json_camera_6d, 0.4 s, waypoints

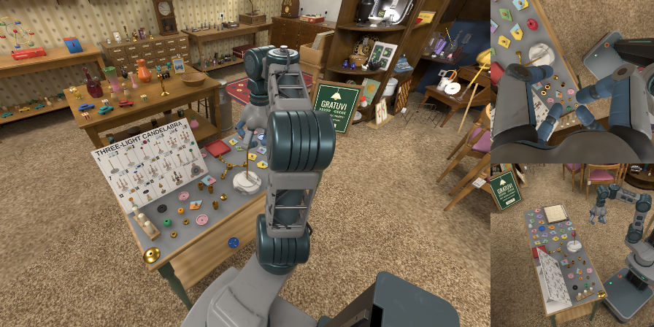R 41 -56 696, 0 74 68, -52 58 -63, 60, tips 0 -58 158, 21 0 124, 0 21 124, -39 0 147. Base. Head -59 42. Camera 799, 0 -74 -68
{"arm": {"position": [0.041, -0.056, 0.696], "rotation": [0.855, 0.351, -0.383, -0.519, 0.577, -0.631], "gripper": 0.060, "thumb": [0.000, -0.058, 0.158], "index": [0.021, 0.000, 0.124], "middle": [0.000, 0.021, 0.124], "ring": [-0.039, 0.000, 0.147]}, "base": [0.000, 0.000, 0.000], "head": [-1.025, 0.742]}

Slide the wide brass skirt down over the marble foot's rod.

{"arm": {"position": [-0.084, -0.018, 0.735], "rotation": [0.803, 0.406, -0.436, -0.594, 0.495, -0.634], "gripper": 0.060, "thumb": [0.000, -0.058, 0.158], "index": [0.020, 0.000, 0.125], "middle": [0.000, 0.021, 0.125], "ring": [-0.048, 0.000, 0.153]}, "base": [0.000, 0.000, 0.000], "head": [-1.025, 0.742]}
